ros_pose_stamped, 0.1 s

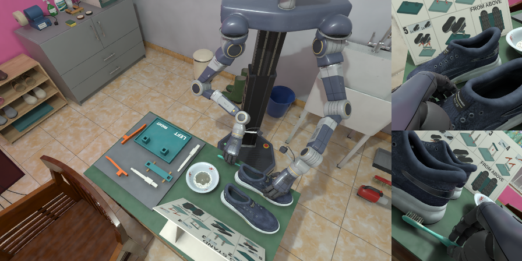R 446 -172 26, 25 -5 -97, 90 -35 25, 4, tips 14 35 124, 20 54 124, 3 53 125, -13 53 122, -28 52 109. L 577 -17 62, -20 -38 -91, -89 47 0, 71, tips 16 -1 124, 21 -86 125, 4 -89 125, -12 -92 121, -27 -89 109. Base. Camera 1005 -270 1039, -59 -9 -80, -9 99 -5
right_pose: {position: {x: 0.4457, y: -0.1723, z: 0.0264}, orientation: {x: 0.818, y: 0.561, z: 0.092, w: 0.093}}
right_gripper: {position: 0.0038}
right_thumb: {thumb_x: 0.0140, thumb_y: 0.0347, thumb_z: 0.1243}
right_index: {index_x: 0.0204, index_y: 0.0535, index_z: 0.1244}
right_middle: {middle_x: 0.0030, middle_y: 0.0534, middle_z: 0.1248}
right_ring: {ring_x: -0.0129, ring_y: 0.0529, ring_z: 0.1222}
right_little: {little_x: -0.0280, little_y: 0.0520, little_z: 0.1093}
left_pose: {position: {x: 0.5772, y: -0.0172, z: 0.0623}, orientation: {x: 0.505, y: -0.836, z: 0.112, w: 0.186}}
left_gripper: {position: 0.0712}
left_thumb: {thumb_x: 0.0164, thumb_y: -0.0014, thumb_z: 0.1243}
left_index: {index_x: 0.0212, index_y: -0.0864, index_z: 0.1253}
left_middle: {middle_x: 0.0043, middle_y: -0.0889, middle_z: 0.1253}
left_ring: {ring_x: -0.0120, ring_y: -0.0915, ring_z: 0.1214}
left_little: {little_x: -0.0267, little_y: -0.0893, little_z: 0.1091}
base: {forward: 0.0000, left: 0.0000, turn_left: 0.000}

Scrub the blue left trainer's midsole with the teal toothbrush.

right_pose: {position: {x: 0.4359, y: -0.2025, z: 0.0247}, orientation: {x: 0.801, y: 0.585, z: 0.094, w: 0.085}}
right_gripper: {position: 0.0000}
right_thumb: {thumb_x: 0.0167, thumb_y: 0.0657, thumb_z: 0.1103}
right_index: {index_x: 0.0197, index_y: 0.0385, index_z: 0.1174}
right_middle: {middle_x: 0.0046, middle_y: 0.0439, middle_z: 0.1198}
right_ring: {ring_x: -0.0116, ring_y: 0.0454, ring_z: 0.1187}
left_pose: {position: {x: 0.5761, y: -0.0173, z: 0.0575}, orientation: {x: 0.502, y: -0.837, z: 0.112, w: 0.186}}
left_gripper: {position: 0.0565}
left_thumb: {thumb_x: 0.0104, thumb_y: -0.0394, thumb_z: 0.1193}
left_index: {index_x: 0.0202, index_y: -0.0661, index_z: 0.1234}
left_middle: {middle_x: 0.0038, middle_y: -0.0797, middle_z: 0.1244}
left_ring: {ring_x: -0.0119, ring_y: -0.0866, ring_z: 0.1215}
left_little: {little_x: -0.0262, little_y: -0.0864, little_z: 0.1102}
base: {forward: -0.0001, left: 0.0000, turn_left: 0.000}
